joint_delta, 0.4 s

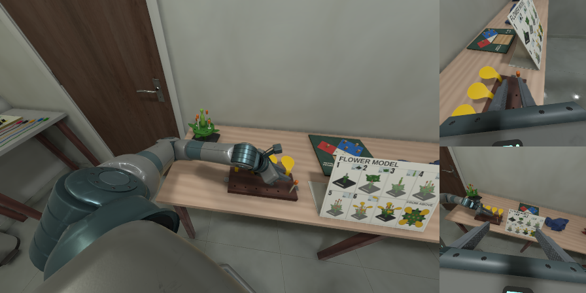R joints 30 100 35 123 -50 84 14, 352 -360 1479, 63 46 -62, 60 -80 2, 128. L joints 44 41 -59 135 -149 73 41, 562 69 1003, 60 -46 -65, -61 -79 0, 29. Torso joints 785. Base. Head 39 44. Camera 117 50 1514, 55 46 -70, 63 -77 0

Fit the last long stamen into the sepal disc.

R500500500500500500500500 L490425473407459468472500
